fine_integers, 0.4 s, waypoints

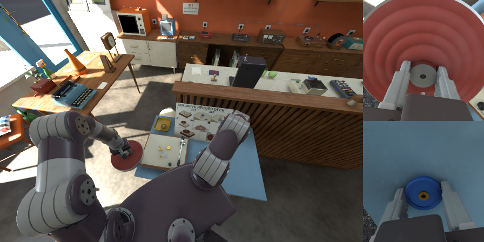R 100 -281 14, 0 0 -100, 70 -72 0, 50. L 419 124 192, 0 0 -100, 0 -100 0, 38. Base. Camera 6 -38 924, 51 -29 -81, -49 -87 0
10032,-28108,1408,-29077,-11816,-35,4963,41916,12417,19212,-31385,19,-73,3750,0,0,0

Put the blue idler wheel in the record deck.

11840,-28188,4683,-28903,-12201,-24,3999,41884,12407,19413,-31397,22,-97,2745,4,-3,1
